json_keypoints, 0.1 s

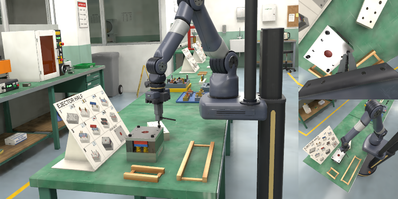R 324 335 149, 0 -1 -100, -48 -88 0, 5. Base. Camera 5 1712 531, 25 -95 -21, -97 -24 -5
{"arm": {"points": [324.0, 335.9, 269.2, 330.2, 346.4, 149.1, 318.1, 324.1, 149.2]}, "base": [0.0, 0.0, 0.000]}

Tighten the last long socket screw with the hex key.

{"arm": {"points": [324.2, 336.0, 268.1, 328.9, 344.1, 148.1, 319.7, 326.4, 148.2]}}
